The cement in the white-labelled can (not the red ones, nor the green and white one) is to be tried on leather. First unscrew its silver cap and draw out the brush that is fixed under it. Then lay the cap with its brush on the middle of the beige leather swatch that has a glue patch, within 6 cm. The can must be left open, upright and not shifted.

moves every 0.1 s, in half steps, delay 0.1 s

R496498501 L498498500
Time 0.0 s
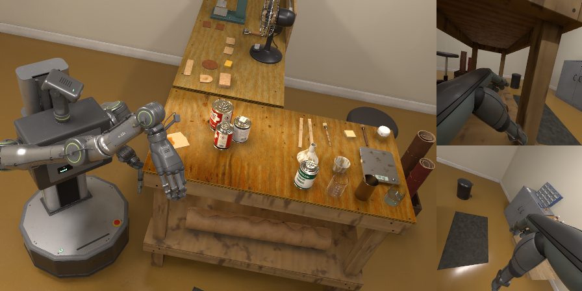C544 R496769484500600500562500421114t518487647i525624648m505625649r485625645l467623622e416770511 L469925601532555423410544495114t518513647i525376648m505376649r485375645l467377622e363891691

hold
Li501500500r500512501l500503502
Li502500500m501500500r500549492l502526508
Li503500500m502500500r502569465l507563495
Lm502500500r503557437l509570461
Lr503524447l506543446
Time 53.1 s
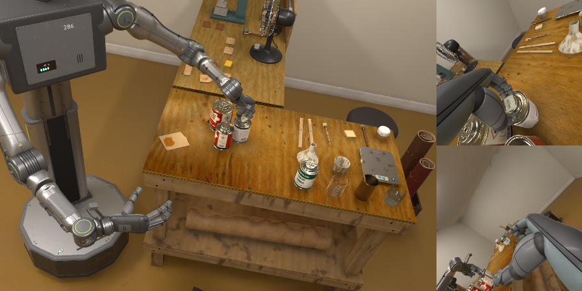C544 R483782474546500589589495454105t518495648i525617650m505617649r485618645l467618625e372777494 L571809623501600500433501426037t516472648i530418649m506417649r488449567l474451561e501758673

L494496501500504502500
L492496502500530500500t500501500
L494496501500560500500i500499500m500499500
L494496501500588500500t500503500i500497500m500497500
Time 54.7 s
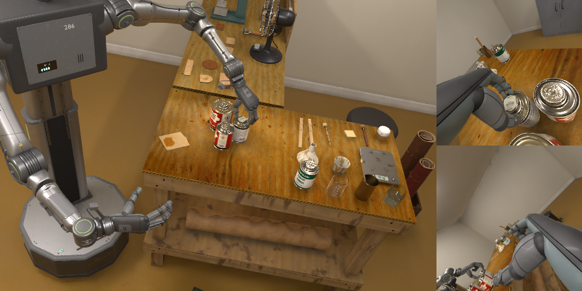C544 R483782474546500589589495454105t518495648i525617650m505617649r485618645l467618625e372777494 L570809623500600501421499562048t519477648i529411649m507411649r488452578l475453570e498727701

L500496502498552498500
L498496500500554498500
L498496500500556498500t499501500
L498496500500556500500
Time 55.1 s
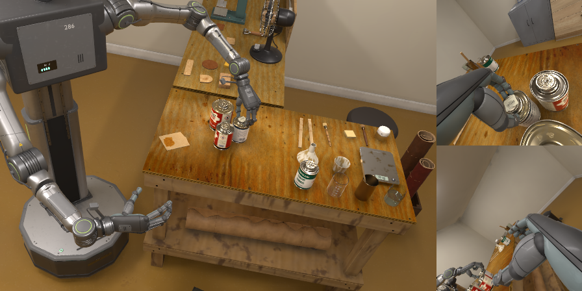C544 R483782474546500589589495454105t518495648i525617650m505617649r485618645l467618625e372777494 L571809623500600501446499584048t518477648i529411649m507411649r488452579l475453571e500726700

L498496500498558500500
L498496500498558500500
L496496499498568500500
L496496499500578498500t499502499
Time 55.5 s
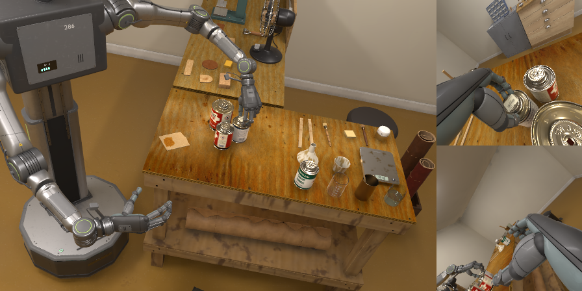C544 R483782474546500589589495454105t518495648i525617650m505617649r485618645l467618625e372777494 L571809623500600500474500597048t518477648i529411649m507411649r488452579l475453571e502728696

L498496498500586498500
L498496498500594500500
L496498499500602500500t500500501
L496496499500606500500t500499501
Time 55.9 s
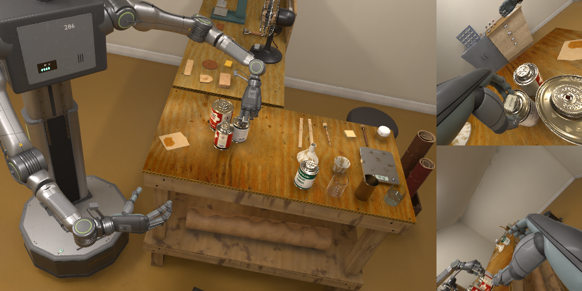C544 R483782474546500589589495454105t518495648i525617650m505617649r485618645l467618625e372777494 L571808623501600500521500598050t517479647i529411649m507411649r488452579l475453571e507734687

L496498499502602500500
L496498499502586502500t500499500
L496498501502556502500
Lt499499500
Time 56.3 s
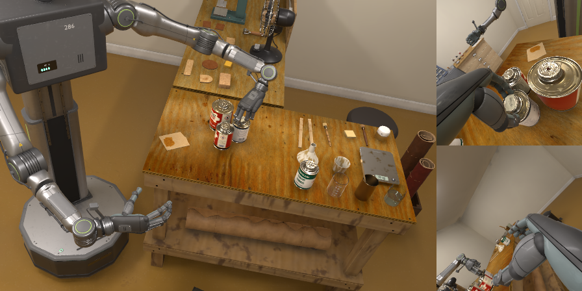C544 R483782474546500589589495454105t518495648i525617650m505617649r485618645l467618625e372777494 L571808622501600499568500574048t518478648i529411649m507411649r488452579l475453571e515740671

hold
hold
L496498501
hold
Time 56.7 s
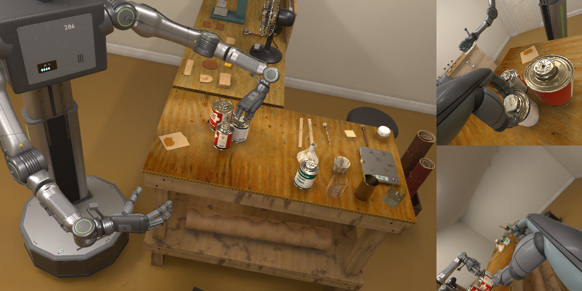C544 R483782474546500589589495454105t518495648i525617650m505617649r485618645l467618625e372777494 L571808623500600499573500568048t518477648i529411649m507411649r488452579l475453571e517740666

Lt500497500i500503500m500502500
Lt500493500i500507500m500506500
Lt500490500i500501500m500509500
Lt500499500m500510500
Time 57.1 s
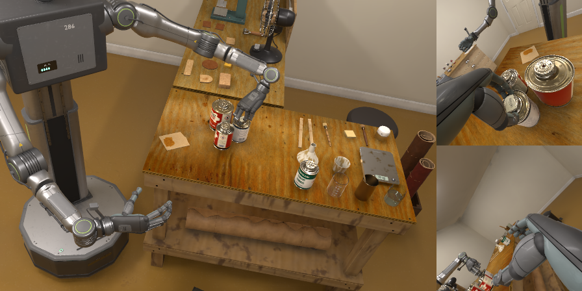C544 R483782474546500589589495454105t518495648i525617650m505617649r485618645l467618625e372777494 L571808622500600500573500568041t518473648i529414650m507415649r488452579l475453571e517740666

L496498501t501491498i499506499m500502499r500500499
L496502501t502479494i498512497m500507496r500500496l500500497
L496506501t502472492i498514497m500509496l501500497
L496508501t502476494i499512498m500509497r500500496l501499497
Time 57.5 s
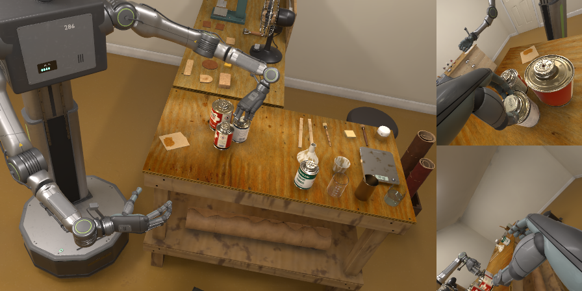C544 R483782474546500589589495454105t518495648i525617650m505617649r485618645l467618625e372777494 L571809623500600500573500568038t518472648i528415649m507417648r488452576l475453569e517741666

L496508501t502474492i498514497m500510496r500500497l501499497
Lt503471491i498515497m499512496r500500497l501499497
Lt503469490i498516496r500499497l500499497
Lr500499497l500500497
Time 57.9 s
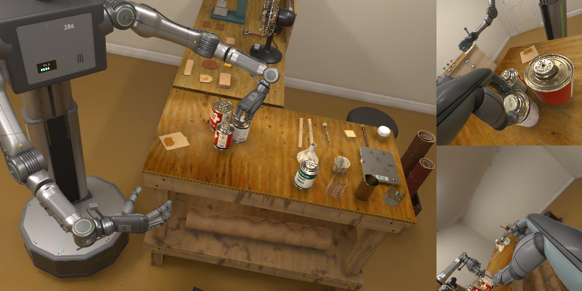C544 R482782474546500589589495454105t518495648i525617650m505617649r485618645l467618625e372777494 L571809623500600500573500568037t518471648i529415649m507417648r488452572l475452565e517741665

L496506501500490500500r500499497l500500497
L496508501500468500500
L496506501500444500500r500499498l500499498
L496506501500428500500
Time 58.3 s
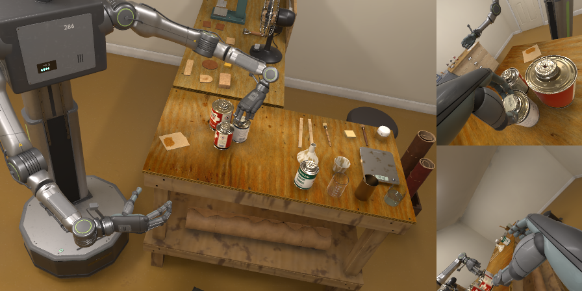C544 R483782474546500589589495454105t518495648i525617650m505617649r485618645l467618625e372777494 L571809623500600500567500574037t517471648i529415649m507417648r488451569l475452562e516741667

L496506501500420500500r499499498l500499499
L496506501498416500500
L496508501498414498500r499498499l500499500
L496506501498414498500
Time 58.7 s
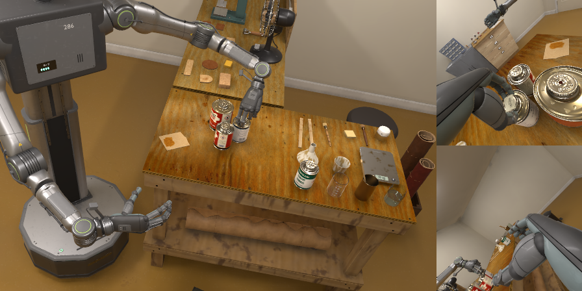C544 R482782474546500589589495454105t518495648i525617650m505617649r485618645l467618625e372777494 L571809623500600501530499595037t517471648i529415649m507417648r488450567l474451560e511737680

L496506501498416498500
L498506500498416498500
L498506498498416498500
L498506498498416498500
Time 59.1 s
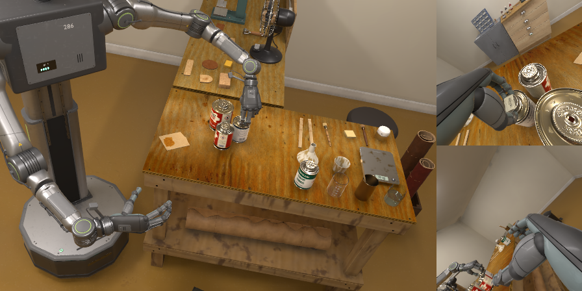C544 R482782474546500589589495454105t518495648i525617650m505617649r485618645l467618625e372777494 L571809623500600501485499599037t517471648i529416649m507417648r488449567l474450560e505732692

L498508500499420496500
L499508504502430491500
L499508506505436487500
L499506506507436486500
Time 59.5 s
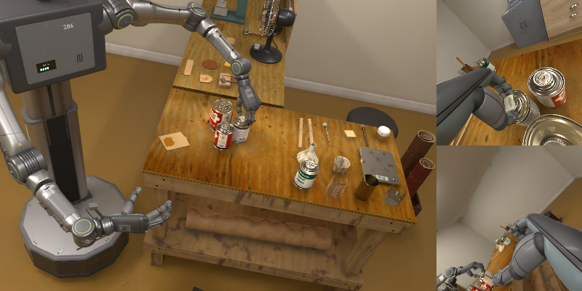C544 R482782474546500589589495454105t518495648i525617650m505617649r485618645l467618625e372777494 L571809623501600502446499584037t517471648i529416649m507417648r488449567l474450560e500727699

L499506506506428492500
L497506503500414498500
L498506500491396504500t505470490i497516496
L500506498487390505500
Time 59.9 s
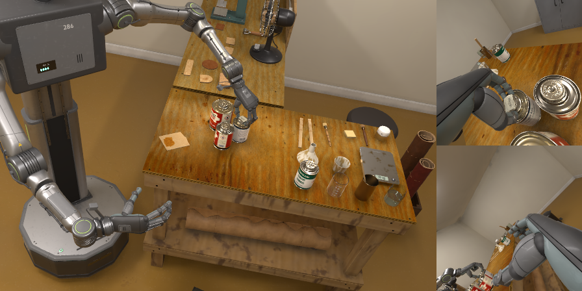C544 R483782474546500589589495454105t518495648i525617650m505617649r485618645l467618625e372777494 L571809623503600506418499557037t517471647i529415649m506417648r488449567l474450560e498728701

L500506498488394503500
L500506498494404499500
L498506498498410498500
L498508498500414500500
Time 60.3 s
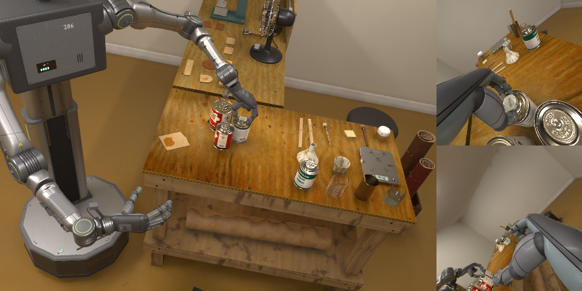C544 R483782475546500589589495454105t518495648i525617650m505617649r485618645l467618625e372777494 L571809623500600500400500505037t517471647i529416649m506417648r488449567l474450560e497737697

L500506500500414500500
L500506500500414500500
L500508500502416500500
L498508500502416502500
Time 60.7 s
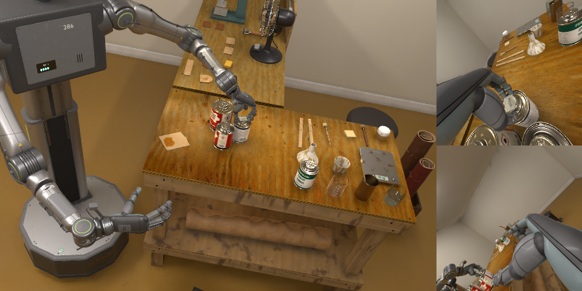C544 R482782474546500589589495454105t518495648i525617650m505617649r485618645l467618625e372777494 L571808623501600499408500460037t517471647i529415649m506417648r488449567l474450560e498749687

L496506501502420502500
L496506501500442502500
hold
hold
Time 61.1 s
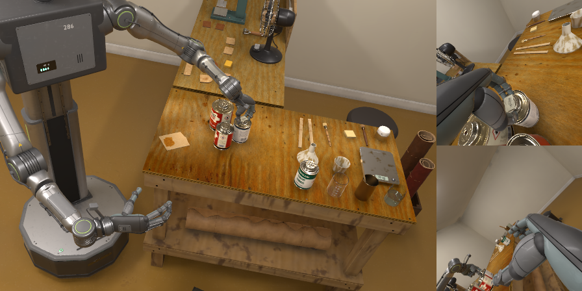C544 R483782474546500589589495454105t518495648i525617650m505617649r485618645l467618625e372777494 L571808622501600499430500428037t517471647i529415649m506417648r488449567l474450560e501757675

hold
hold
L497508503
L497506503t503477494i498512498m501508498
L497500503t501492498i499504499m500503499
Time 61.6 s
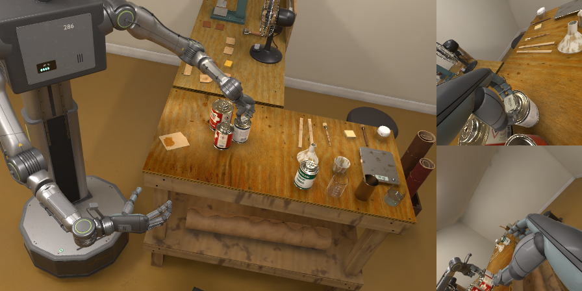C544 R482782474546500589589495454105t518495648i525617650m505617649r485618645l467618625e372777494 L571808622501600500432500426037t518471647i529415649m507417648r488449567l474450560e502758673

L496496501t500501500i500499500m499500500
L498494500500498500500
L496494501500504500500i500499500m500499500
L496494501500530500500t501500500i500499500
L496496501500560500500t500502500i500497500m501497500
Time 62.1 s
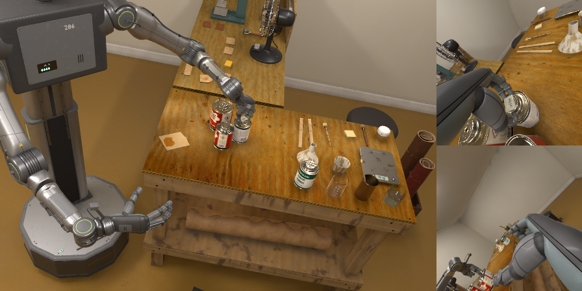C544 R483782474546500589589495454105t518495648i525617650m505617649r485618645l467618625e372777494 L571808622500600500433500426041t517474647i529414649m506416648r488449567l474450560e502757673

L496496501500588500500t500502500m500497500
L497496503500604498500i500499500
L496496501500612498500i500501500r500500501
L496494501500614498500t500502500m501500500r500500504l500500503
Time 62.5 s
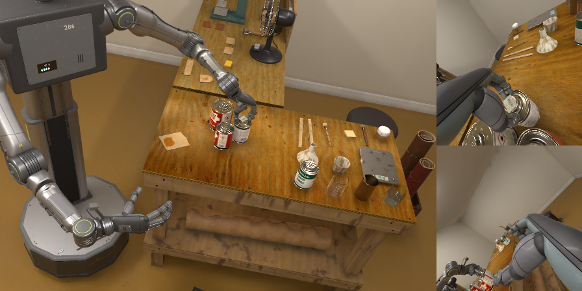C544 R483782474546500589589495454105t518495648i525617650m505617649r485618645l467618625e372777494 L571808623500600500409500457046t518476647i529411649m506413648r488449567l474450560e499751684

L496494499498612498500m501499501r500503507l501502506
L496494499498600498500r500501504l501503507
L496494499496588499500r501503505
L496494501496578499500i500499500r501502504l501501503
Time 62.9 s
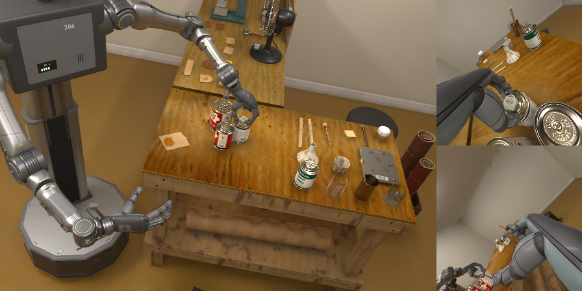C544 R483782474546500589589495454105t518495648i525617650m505617649r485618645l467618625e372777494 L571808623499600501401499517047t518476647i529412649m507412649r488451573l474452566e498736697

L498494502498572498500r500501503
L498494502498566498500r500499502
L498494502498560498500l500500501
L500494500498554498500
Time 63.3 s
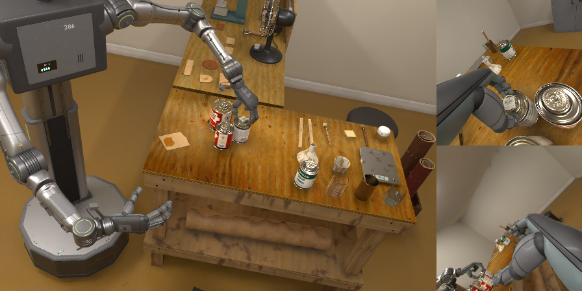C544 R483782474546500589589495454105t518495648i525617650m505617649r485618645l467618625e372777494 L571808622499600501414499551048t518477647i529411649m507411649r488452576l475453569e498728701

L500494500498552498500
L500494500498552498500
L500494500500554498500
L498496500500556498500
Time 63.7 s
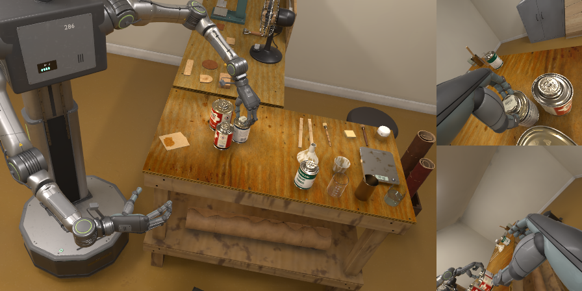C544 R483782474546500589589495454105t518495648i525617650m505617649r485618645l467618625e372777494 L571808623500600501437499577048t518477647i529411649m507411649r489452577l475453570e499726701

L498496500500556500500r500500501l500500501
L498496498498558500500
L498496498498558500500
L496496499498568500500
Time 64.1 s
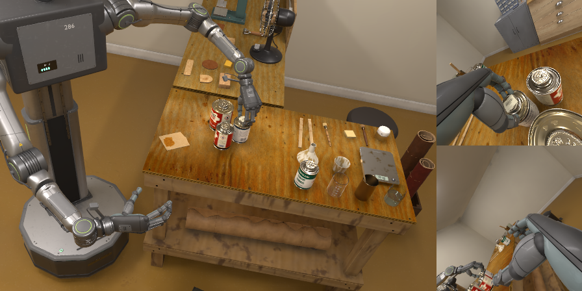C544 R483782474546500589589495454105t518495648i525617650m505617649r485618645l467618625e372777494 L571808623500600501463499593048t518477647i529411649m507412649r489452578l474453571e502727698

L496496501500578498500
L496496499500586498500
L496496499500594500500
L496496499500602500500
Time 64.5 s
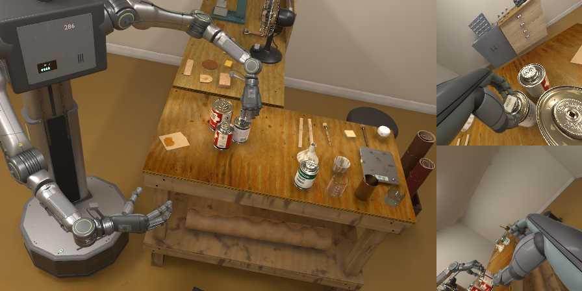C544 R483782474546500589589495454105t518495648i525617650m505617649r485618645l467618625e372777494 L571808623501600500502500600048t518477647i529411649m507412649r489452578l474453571e506732690

L496496499502606500500
L496496499502602502500
L494496499502586502500
R496498501 L494496499502556502500
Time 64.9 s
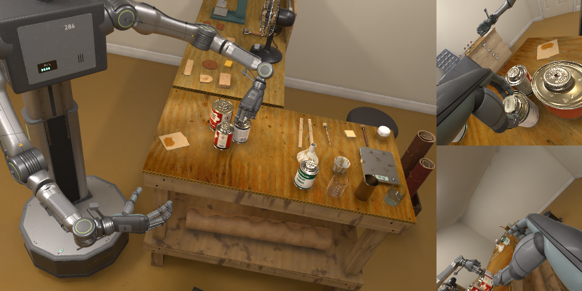C544 R483782474546500589589495454105t518495648i525617650m505617649r485618645l467618625e372777494 L571808622501600499554500584048t518477647i529411649m507412649r489452578l474453571e513739675

L494496501
hold
hold
hold
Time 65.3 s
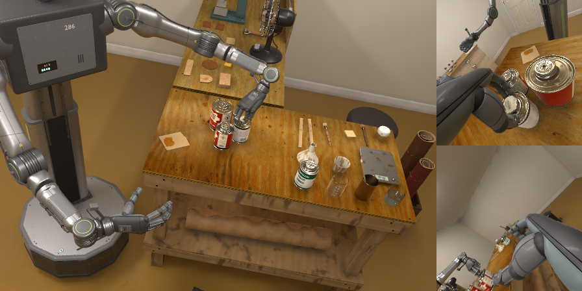C544 R483782474546500589589495454105t518495648i525617650m505617649r485618645l467618625e372777494 L571808622500600499573501569048t518477647i529411649m507412649r489452578l474453571e517740666

hold
Lt500498500i499502500m500503500
Lt500495500i499506500m500506500
Lt500491500i500509500m500509500
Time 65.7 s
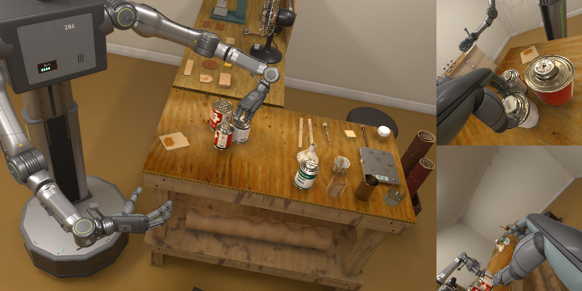C544 R483782474546500589589495454105t518495648i525617650m505617649r485618645l467618625e372777494 L571808622500600500573500568047t518477647i528412649m507412649r489452578l474453571e517740666

Lt500494501i500510500m500505500
L496500501t501493499i500501500m500503499r500500499l501500499
L496504501t502480495i499505498m500509496r500500496l501500497
L496508501t502472492i498509497m500512495
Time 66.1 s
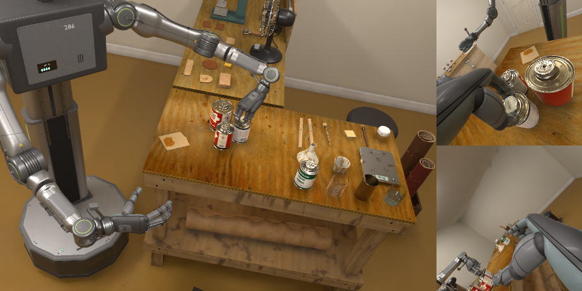C544 R483782474546500589589495454105t518495648i525617650m505617649r485618645l467618625e372777494 L571808622500600500573500568040t518474649i529418650m507416650r489452578l475453571e517740666

L496508501t503472492i498512497m500514495r499500496l501500497
Lt503471491i498512497m500514495r499500497l501499497
Lr500500497
Lr500499497l500500497
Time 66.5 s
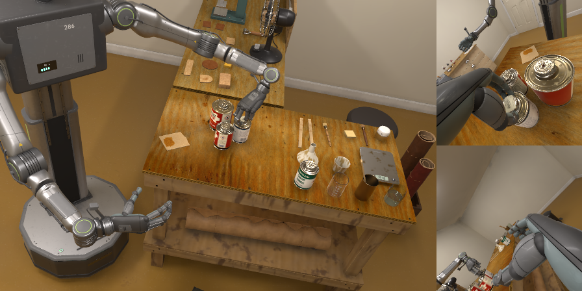C544 R483782474546500589589495454105t518495648i525617650m505617649r485618645l467618625e372777494 L571808623500600500573500568037t518472648i528417649m507417649r488452574l475453567e517741665

L496506501
L496508501500490500500r500499497l500500497
L496508501500466500500
L496506501500442500500r500499497l500499498
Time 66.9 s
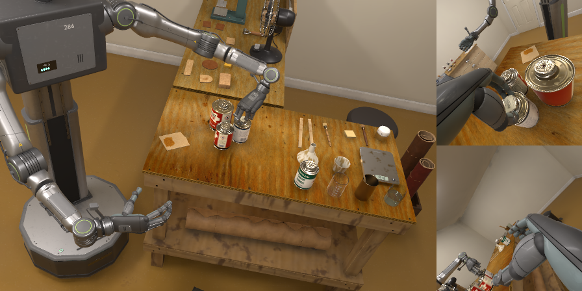C544 R483782474546500589589495454105t518495648i525617650m505617649r485618645l467618625e372777494 L571809622500600500572500570037t518472647i528417649m507417649r488451569l475453563e517741665

L496506501500426500500
L497506503500420500500
L497506503498418500500r499498499l500499499
L497506503498418500500
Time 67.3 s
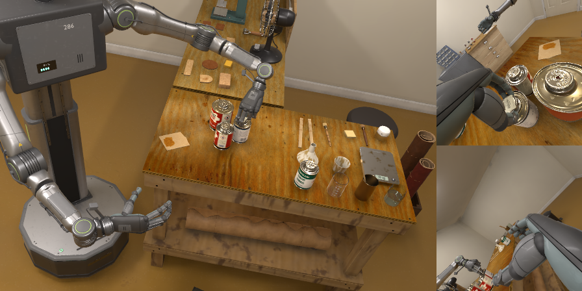C544 R482782474546500589589495454105t518495648i525617650m505617649r485618645l467618625e372777494 L571809622500600501541499591037t518472647i528417649m507416648r488450567l474452561e513738676

L497508503498418498500
L497508503498418498500
L497506503498416498500
L497506503498416498500
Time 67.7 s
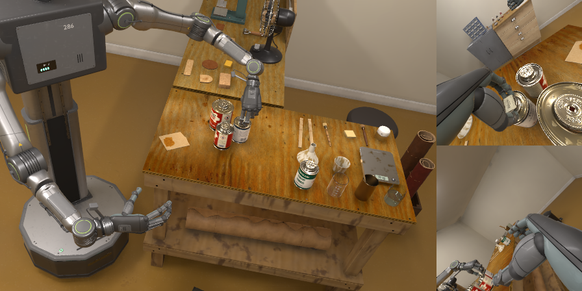C544 R482782474546500589589495454105t518495648i525617650m505617649r485618645l467618625e372777494 L571809622500600501497499600037t518472647i528417649m507416648r488449567l474451561e506733689

L497508503498418498500
L497508503500422498500
L497508505501428494500
L497508507506434490500
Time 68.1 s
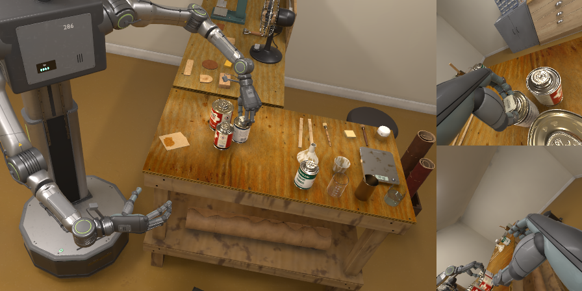C544 R482782474546500589589495454105t518495648i525617650m505617649r485618645l467618625e372777494 L571809622500600501455499589037t518471647i528417649m507416648r488449567l474451561e501728697

L498508509508436488500
L498508509506430492500
L497508507500416498500t502473492i498514496
L497506503491402504500
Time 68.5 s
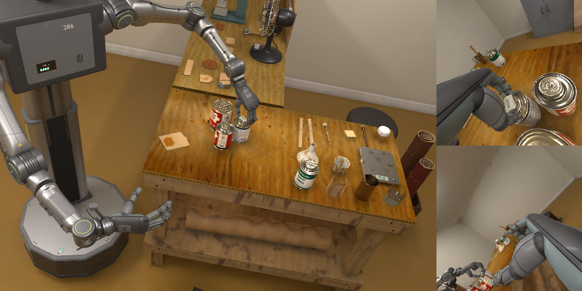C544 R483782474546500589589495454105t518495648i525617650m505617649r485618645l467618625e372777494 L571808623504600505426499568037t519471647i528416649m507416649r488449567l474451561e499727701

L498506500489396505500
L496508501490400502500
L496508501496408501500
L496508501498414500500
